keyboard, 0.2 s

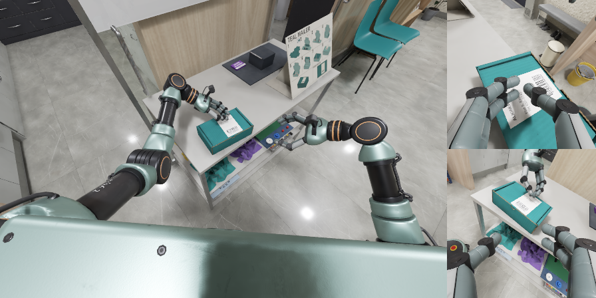R 203 459 354, -72 56 42, 29 -30 91, 59, tips 0 -39 146, 12 38 147, -12 38 146. L 7 528 494, 81 59 -8, 0 -14 -99, 5, tips 0 11 145, 12 -10 147, -12 -10 147. Base. Head 4 58. Camera 627, 0 85 52, 100 0 0

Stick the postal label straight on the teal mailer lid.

L> a16 f2 s10
